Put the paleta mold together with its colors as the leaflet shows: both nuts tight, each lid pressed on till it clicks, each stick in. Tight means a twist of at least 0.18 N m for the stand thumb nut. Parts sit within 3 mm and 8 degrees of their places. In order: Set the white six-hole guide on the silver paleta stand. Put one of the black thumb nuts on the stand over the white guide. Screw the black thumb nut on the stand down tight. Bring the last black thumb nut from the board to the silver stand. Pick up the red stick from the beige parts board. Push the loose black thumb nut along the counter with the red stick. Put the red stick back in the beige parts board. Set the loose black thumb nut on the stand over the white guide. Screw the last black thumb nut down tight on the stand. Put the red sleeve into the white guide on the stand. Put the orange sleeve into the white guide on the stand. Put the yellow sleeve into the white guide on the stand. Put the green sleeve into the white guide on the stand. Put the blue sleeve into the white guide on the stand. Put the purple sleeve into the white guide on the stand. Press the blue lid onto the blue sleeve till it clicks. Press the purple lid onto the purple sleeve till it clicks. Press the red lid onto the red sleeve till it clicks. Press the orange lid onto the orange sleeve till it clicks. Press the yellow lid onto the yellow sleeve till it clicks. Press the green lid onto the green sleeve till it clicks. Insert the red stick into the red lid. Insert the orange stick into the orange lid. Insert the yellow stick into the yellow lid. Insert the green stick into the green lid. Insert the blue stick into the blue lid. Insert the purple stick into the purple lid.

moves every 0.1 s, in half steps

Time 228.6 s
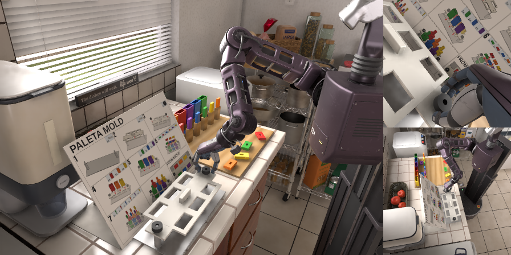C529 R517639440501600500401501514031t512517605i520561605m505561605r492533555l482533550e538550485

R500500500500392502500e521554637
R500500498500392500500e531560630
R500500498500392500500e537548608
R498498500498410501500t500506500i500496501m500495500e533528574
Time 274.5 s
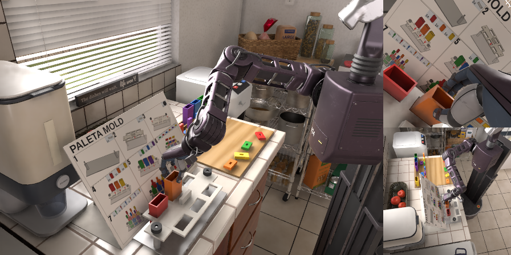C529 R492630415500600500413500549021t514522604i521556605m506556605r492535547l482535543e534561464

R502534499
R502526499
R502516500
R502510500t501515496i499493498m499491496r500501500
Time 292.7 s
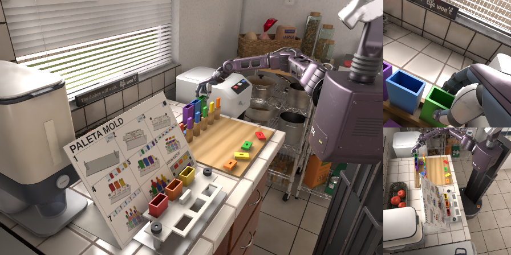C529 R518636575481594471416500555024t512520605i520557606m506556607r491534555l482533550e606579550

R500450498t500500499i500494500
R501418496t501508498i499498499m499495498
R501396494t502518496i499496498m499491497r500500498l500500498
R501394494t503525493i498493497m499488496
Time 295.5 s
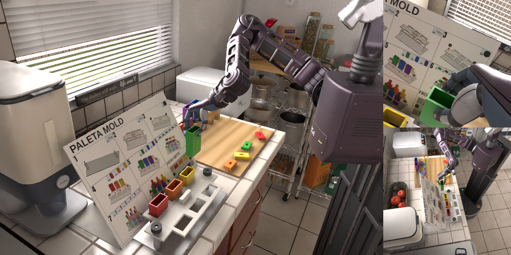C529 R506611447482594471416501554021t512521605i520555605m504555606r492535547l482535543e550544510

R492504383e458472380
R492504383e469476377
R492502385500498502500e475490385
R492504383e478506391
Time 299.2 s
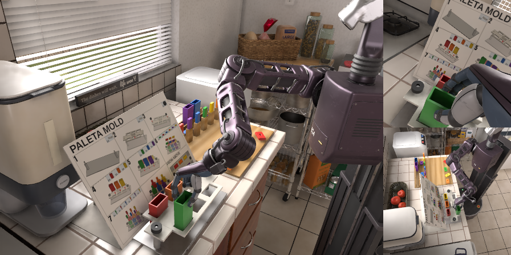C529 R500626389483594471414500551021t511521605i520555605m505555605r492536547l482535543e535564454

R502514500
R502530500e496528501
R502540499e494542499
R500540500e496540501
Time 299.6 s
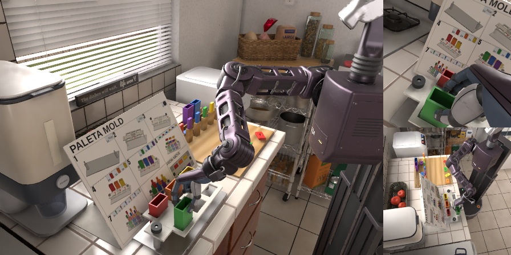C529 R500632389483594471414500551021t511521605i520555605m505555605r492536547l482535543e535569454

R502534500
R502526500
R502518500
R502510500t501517495i499493498m500490495
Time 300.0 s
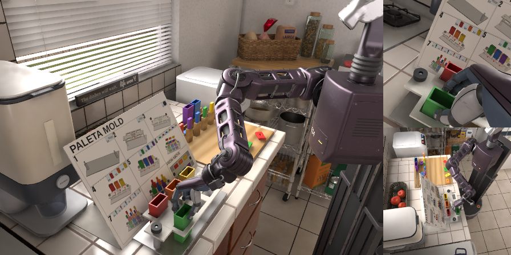C529 R500637389483594471414500551021t512521605i520555605m505555605r492536547l482535543e534574454

Rt500506499i500498500m500496499
Rt500499500i500501500m500501500
Rt500497500i500503500m500503500
Rt500496500i500505500m500505500
Rt500493500i500509500m500510500r500498502l500499503
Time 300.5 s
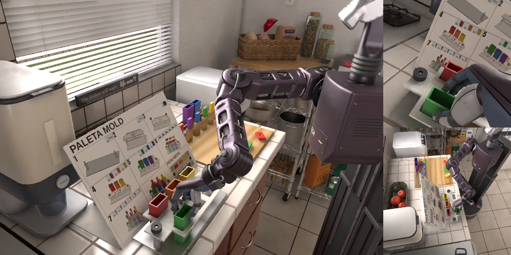C529 R500637389483594471414500551028t512518605i520558605m505558605r492536547l482535543e534574454

Rt500495500i500506500m500507500r500498503
Rt500498500r500498506l501499505
Ri500501500l501499503
Rt501501500
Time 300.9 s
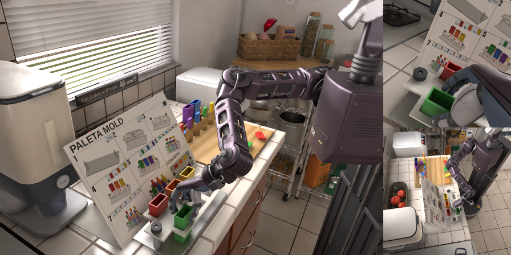C529 R500637389483594471414500551039t512513605i520564605m505565605r492534553l482533547e534574454

Rr500500502l500500501
Rl500500501
Rr500500502l500500501
Rl500500501
Rl500500501
Rl500500501
R502486499
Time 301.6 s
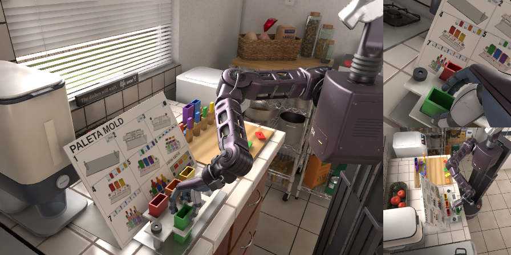C529 R500637389483594471414500551038t513514605i520564605m505565605r492534556l482533550e534574454

R502464500e500474506
R504448516t500499500i500502500m500502500e500452516
R509442539e499440539
R512448567e498438565
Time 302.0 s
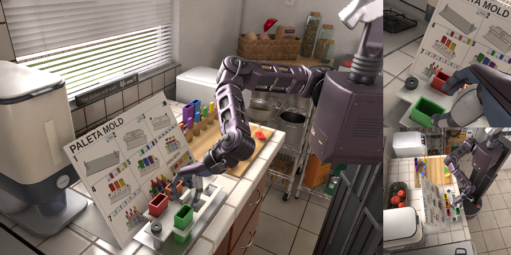C529 R501627394482594471414499551040t513513605i520566605m505566605r492534556l482533550e534566457

R516462593502500499500e502434581
R518478608e513424580
R519488612503502497500e519430581
R519494614505502497500e519450589
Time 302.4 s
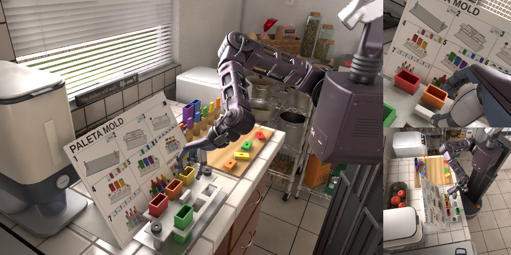C529 R504622416483594472414500551041t513513605i520566605m505567605r492534556l482533550e536552474

R519496614e520470594
R518496616505502497500e528470596
R519496614e534476595
R519496612505500497500e539484598
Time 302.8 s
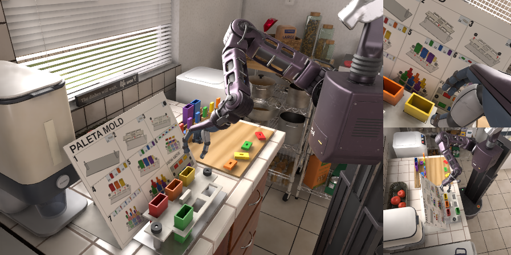C529 R508622440484595474415500552041t513513605i520566605m505567605r492534556l482533550e542546493

R519496612505500497500e547492602
R515496611505502497500e554498604
R514496611e563502600
R512496610505502497500e571518604
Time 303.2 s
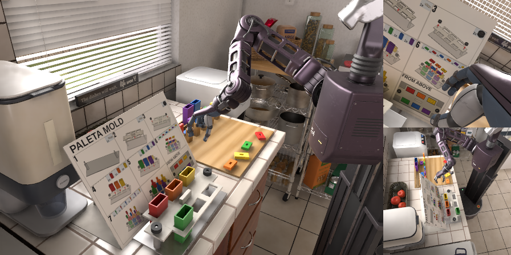C529 R511621463485596476415500552041t513513605i520566605m505567605r492534556l482533550e553545515

R512494610e580536607
R509494612505500497500e591556607
R505496613e596568596
R503496612505502497500e597574582
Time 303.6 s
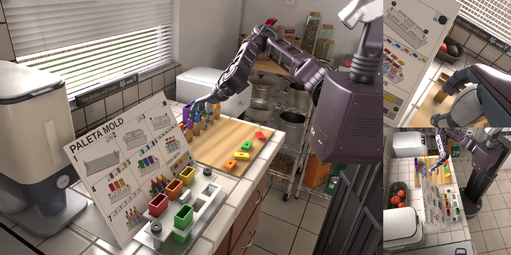C529 R512620487487597478415500552041t513513605i520566605m505567605r492534556l482533550e571555536

R501496612e597572566
R499496611504502499500e589562547
R497494613e584554535
R497494611504500499500e572546524
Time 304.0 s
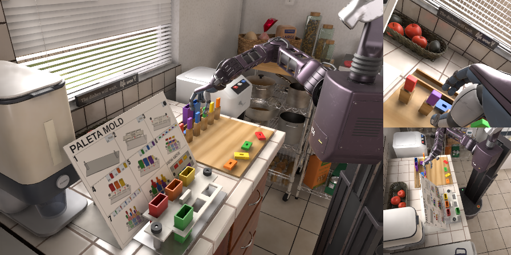C529 R512619511488597480415500553041t513513605i520566605m505567605r492534556l482533550e590568547

R495496610505500497500e556532514
R495496612505502497500
R495494612
R495498612504502499500
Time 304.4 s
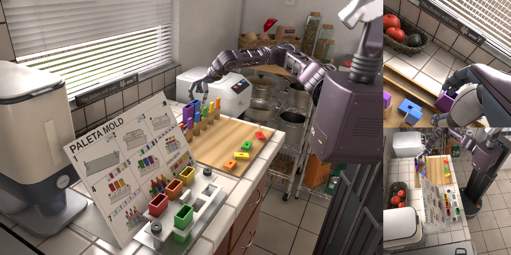C529 R511618534490598482416501554041t513513605i520566605m505567605r492534556l482533550e600574549

R495506612
R494518608504500499500
R495532602504500499500
R496548583
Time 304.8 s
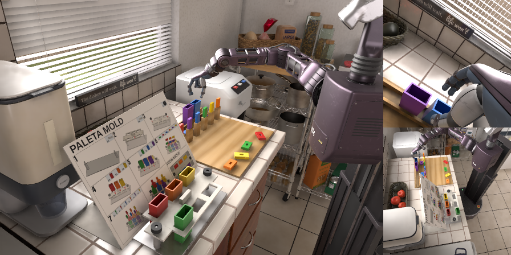C529 R510623557491598484416501554041t513513605i520566605m505567605r492534556l482533550e602576550

R498564551
R499566522
R499552506
R500532498
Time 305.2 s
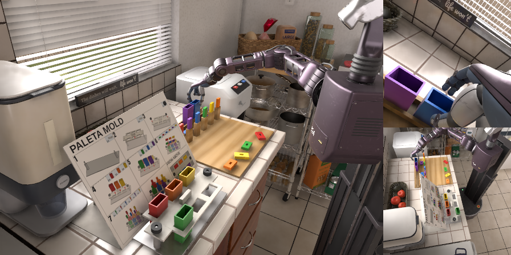C529 R510635562491598485416500554041t513513605i520566605m505567605r492534556l482533550e600577549

R501514496
hold
hold
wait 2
R499498496
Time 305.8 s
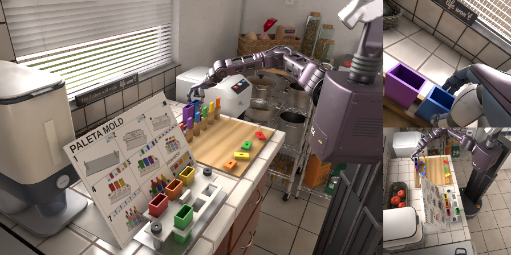C529 R510636562490598485416500554041t513513605i520566605m505567605r492534556l482533550e599577549

hold
R499498496
hold
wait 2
R503498497500500498500t500506500i500495500m500495500
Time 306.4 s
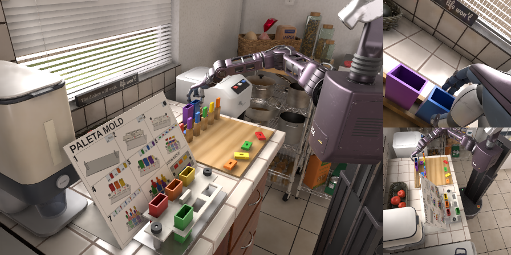C529 R510636561491598485416500554040t513513605i520566605m505566605r492534556l482533550e599577549

R503496497
Rt500506500i500495500m500495500
Rt500506500i500495500m500495500
Ri500495500m500495500
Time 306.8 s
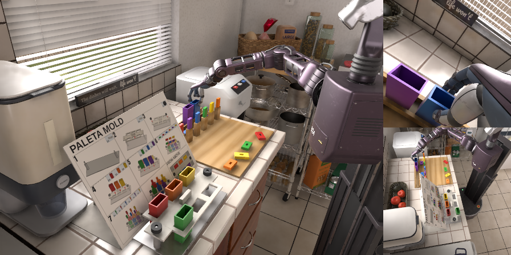C529 R510636561491599485416501554026t513521605i520559605m505560605r492534556l482533550e599577549

R500496498t500505500i500495500m500495500
R500474498t500500499i500495500m500499500
R501448496t500509497i500497499m500497498r500500499
R501416496t501517495i499494498m500493497r500500498l500500498
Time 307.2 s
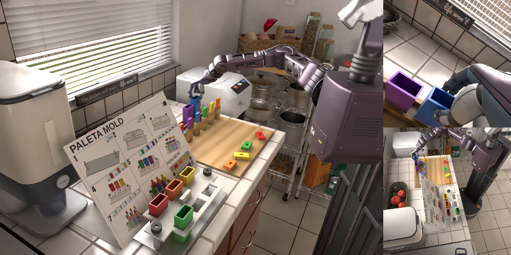C529 R510629561491599485416501554023t512522604i520557605m505558605r492534555l482533550e600576549

R501394496t502523492i499492497m500490496r500500497l501500498
R501392494t503521493i499490497
R500406485r500500498l501500498
R499432454r500500498
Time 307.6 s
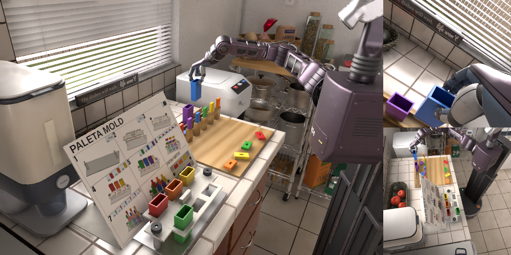C529 R510609559491598485416500554021t513523604i520557605m505558605r492534552l483533547e601574550

R500458419r500500498l500500498
R500482395
R501496383r500500498l500500498
R501504381
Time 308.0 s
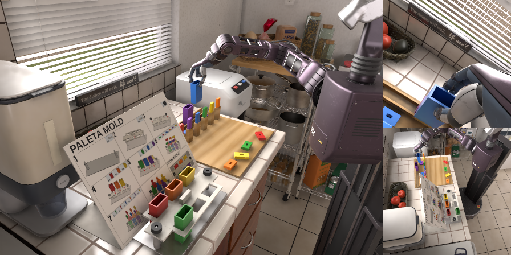C529 R510605538491599486416500555021t513523604i520557605m505558605r492533550l482533545e599573549

R501506381r500500498l500501498e469480492
R499506380
R500504378
R502508379r499501499l500501499
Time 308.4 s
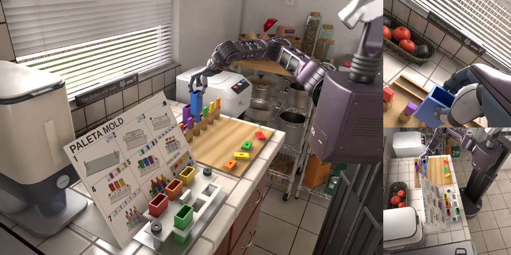C529 R510607514491599486416500554021t513523604i520557605m505558605r492533549l482534543e591568547

R501506381e435460473
R500506378e427440461
R500506378e422426448
R502506377500498500500r500501499e420424433
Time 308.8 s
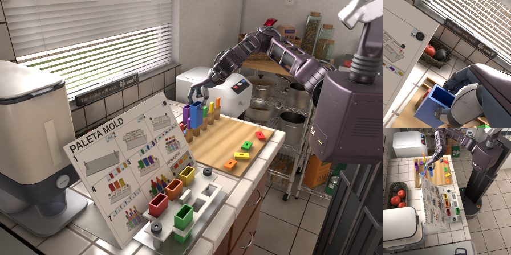C529 R510608489491599486416500554021t513523604i520557605m505558605r491534548l482535543e575557539

R502504379e420426418
R502506379e423428404
R501506381e428436393
R502506379e437440381
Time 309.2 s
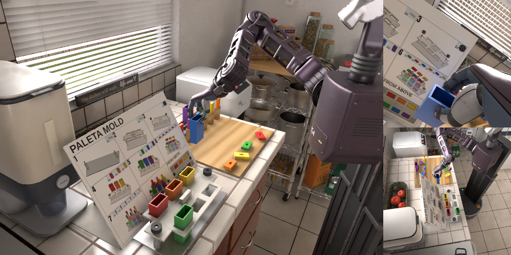C529 R510610465491599486416500554021t513523604i520557605m505557605r492535547l482535543e559542519

R502504379e446452377
R503506379e456458371
R503506379e463474375
R502504379e468492383
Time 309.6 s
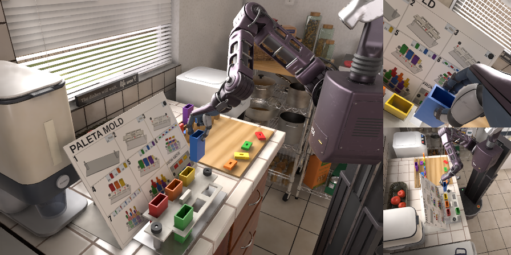C529 R510611440491599486416500554021t513523604i520557605m505557605r492535547l482535543e549533493

R501506381e473508392
R503508381e477516393
R503514381e478530400
R503524389e472552413
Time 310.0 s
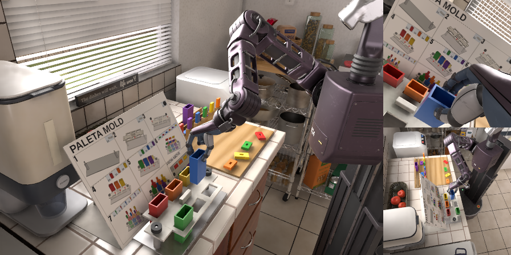C529 R510614416491599486416500554021t513523604i520557605m505557605r492535547l482535543e543537471

R502534403e468572430
R501536436e476562455
R502534466
R503522488
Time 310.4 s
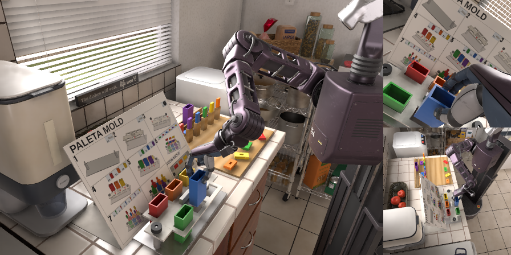C529 R510621404491599486416500554021t513523604i520557605m505557605r492535547l482535543e539548459

hold
R502500500
hold
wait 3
R504500501
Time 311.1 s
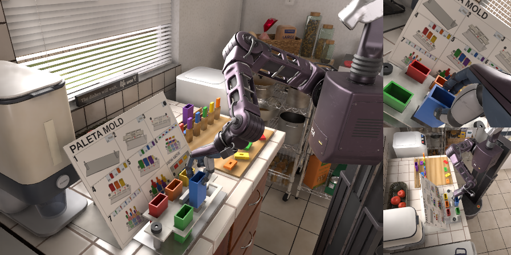C529 R510621404491599485416500554021t513523604i520557605m505557605r492535547l482535543e539549459

hold
hold
hold
R502500499500498502500
R502502499499498504500
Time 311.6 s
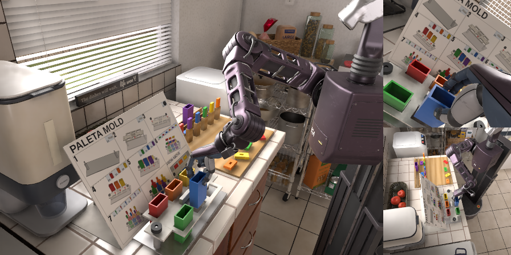C529 R510621404490598485415500553021t513523604i520557605m505557605r492535547l482535543e538549459

R502504499
R502506499
R502508499
R502512500
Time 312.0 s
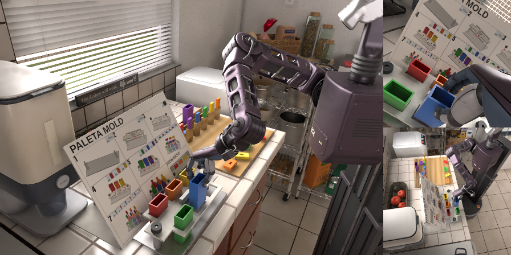C529 R510623404490598485415499553021t513523604i520557605m505557605r492535547l482535543e538550459

R502514500
R502512499
R500506498
hold
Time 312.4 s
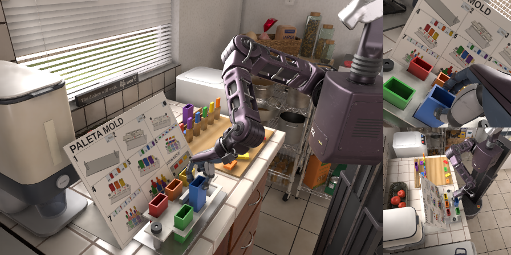C529 R510625404489598485415499553021t513523604i520557605m505557605r492535547l482535543e538551458

R502500500t501519494i498489497r500501500
hold
hold
R502514499e494518500
R502530499
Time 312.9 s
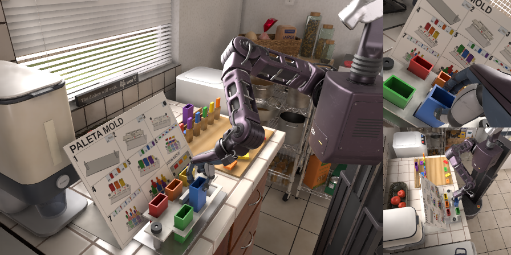C529 R510627404490598485415499553021t513523604i519557605m505557605r492536547l482535543e537553459

R500540498
R500540498
R502534499
R502528500e494524499
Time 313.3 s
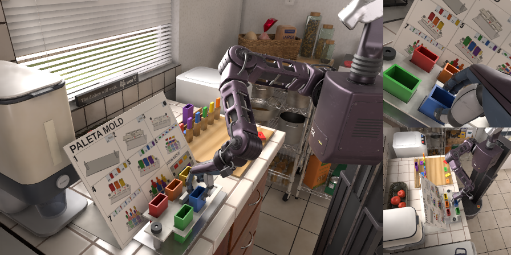C529 R510635404490598485415499553021t513523604i519557605m505557605r492536547l482535543e536559457

R502516500e495518503
R502510500t502515496i499492498m500493498
R502502499t500505499i500497499m500498499
Rt500499500i500501500m500501500
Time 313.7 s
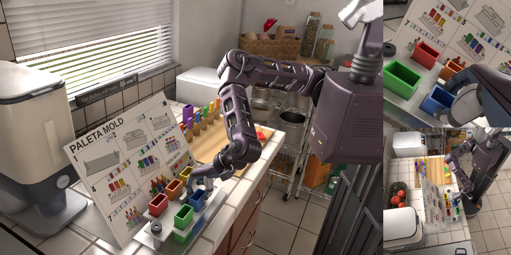C529 R510637404490598485415499553023t513522605i520557605m505558605r492536547l482535543e535561458

R502498499t500497500i500503500m500503500
Rt500496500i500505500m500505500
Rt500494500i500506500m500505500r500500503l500500502
Rt500496500i500503500m500503500r500499503l500499503
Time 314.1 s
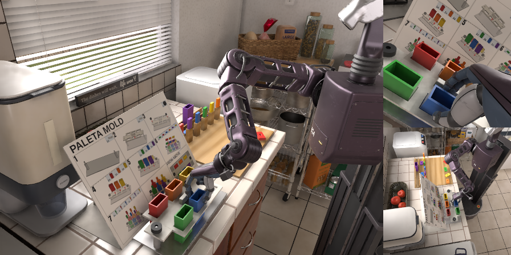C529 R510637404490598485415499553034t513517605i520563605m505563605r492536549l482535544e535561457

Rr500498506l501498505
Rr500499504l500499503
Rl500500503
Rr500500502l500500501
Rl500500501
Rl500500501
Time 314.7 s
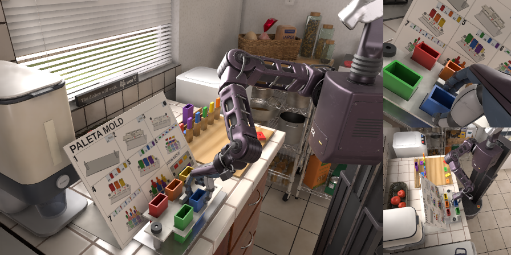C529 R510637404490598485415499553035t513516604i520563605m505563605r492534554l482533549e535561457

Rr500500501
R502486499
R502464500e505472503
R502448515t500497500i500503500m500503500l501499501e508454518
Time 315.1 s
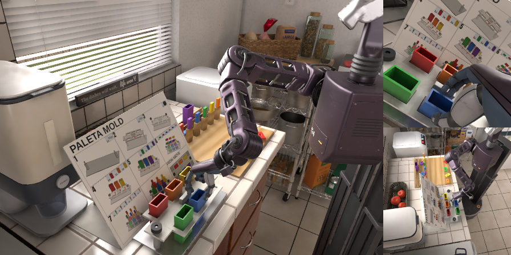C529 R510632405489598485415499553035t513516604i520563605m505563605r492534555l482533549e536559458

R504442542e507448545
R506452574502498499500e513440563
R506466598504500499500e524424568
R509482614505500497500e530430571
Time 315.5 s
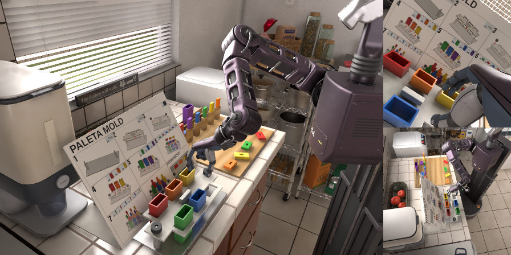C529 R511624421490599486415498552041t512513604i520566605m505566605r492534555l482532550e539546469

R510492616e524452584
R508496615505502497500e520478594
R506498615505502497500e523486597
R506500615505502495500e531490600
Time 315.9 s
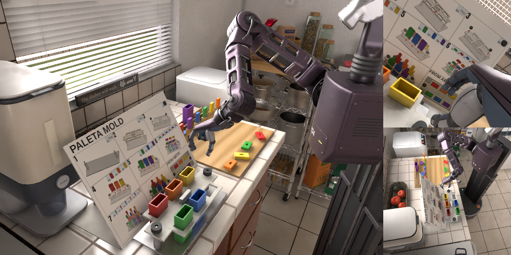C529 R512623445492599489415499553041t512513604i520566605m505566605r492534555l482532550e544539488

R506500615e537502608
R504500614505500497500e544510612
R500498615507500498500e552510606
R498498615e560522606
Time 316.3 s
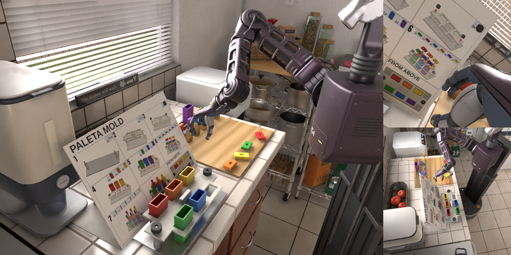C529 R513623470494599491415499553041t512513604i520566605m505566605r492534555l482532550e553540510

R496498614505502497500e567538610
R492498614505502497500e574558609
R488500613505502497500e576570599
R486500614505502497500e579578588
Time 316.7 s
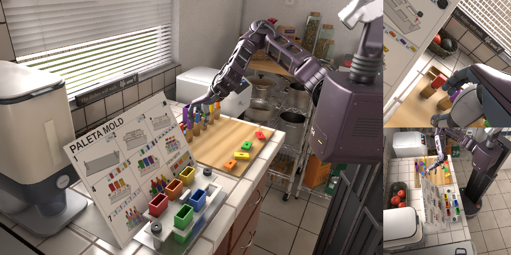C529 R511623494496600494416500554041t512513604i520566605m505566605r492534555l482532550e568551532

R484498613505500497500e576570568
R484498613505500497500e568560550
R482498613505500497500e561550538
R480500613504500499500e549544527
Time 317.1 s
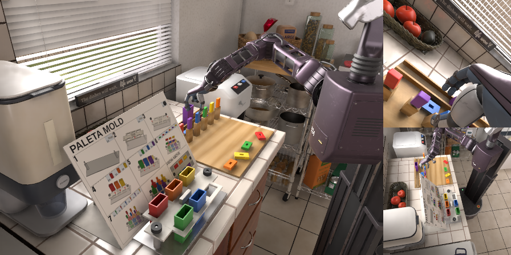C529 R507623518499600496416501554041t512513604i520566605m505566605r492534555l482532550e582564544

R478502612504502499500e538540520
R479506610506502500500
R481514611507500498500
R483528593
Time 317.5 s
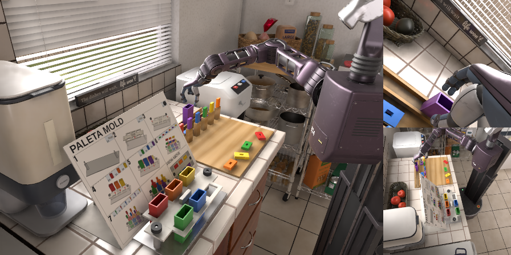C529 R503625541501600499416501554041t512513604i520566605m505566605r492534555l482532550e588570547

R488546563
R494552533
R496546509
R498532500
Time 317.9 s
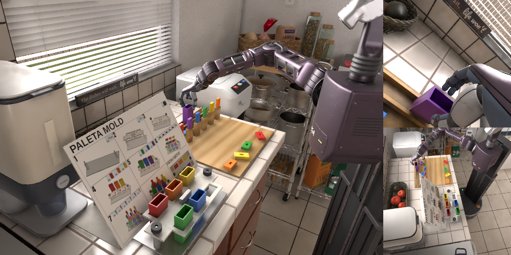C529 R502635548501600500416501554041t512513604i520566605m505566605r492534555l482532550e587572546

hold
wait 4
R501498496
hold
R501498496
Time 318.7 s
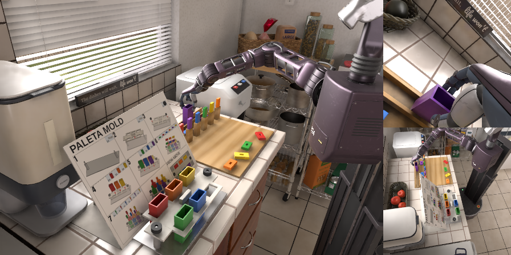C529 R502636548500600500416500554041t512513604i520566605m505566605r492534555l482532550e586573546

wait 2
R499500498t500506500i500495500m500495500
hold
Ri500495500m500495500
Rt500504500i500495500m500495500
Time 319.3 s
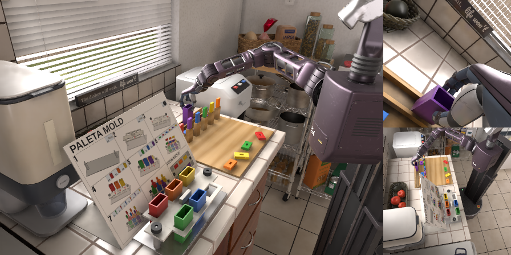C529 R502636548500600500416500554031t513518604i520561605m505561605r492534555l482532550e586573546

Rt500504500i500495500m500495500
R500494498t500504500i500495500m500495500
R500476498t500502500i500495500m500495500
R501452496t500504499i500499499m500499499
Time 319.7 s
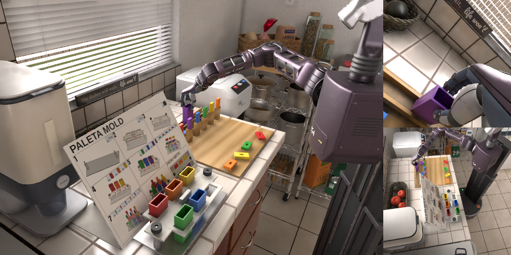C529 R501634548500600500416500554024t512520605i520556606m505557606r492534555l482532550e586573546

R502422492t501513497i499496499m500496498r500500498l500500498
R505402487t502521494i499493498m499493497
R512398468t502521493i499491497m499491496r500500497
R519408447t502520493i499489497m499489496l501500498
